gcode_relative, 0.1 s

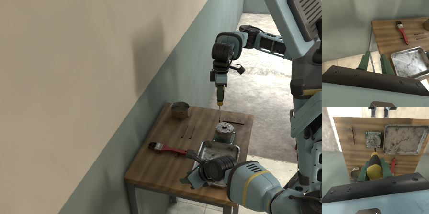R 406 -71 259, 0 0 -100, -25 97 0, 29. L 438 367 179, 64 -30 -71, -42 -91 1, 31. Base. Camera 209 1133 1053, 30 -76 -57, -94 -33 -7

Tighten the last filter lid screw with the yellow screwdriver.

T1 G91 G1 X0.6 Y1.7 Z0.1 A0.0 B0.0 C3.8 S0.8
